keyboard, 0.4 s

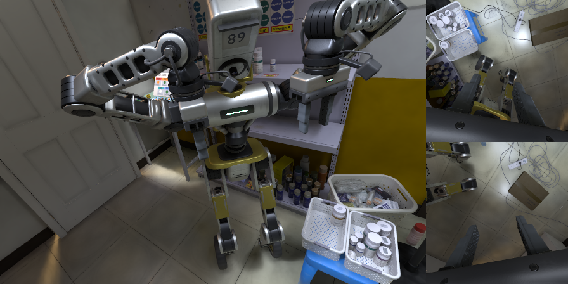R -67 249 384, 0 100 0, 21 0 -98, 57. L 200 249 417, 0 100 0, -93 0 -38, 49. Base. Camera 1448, -8 53 84, 99 15 0

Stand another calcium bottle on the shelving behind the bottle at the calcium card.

R> f40 L> f40
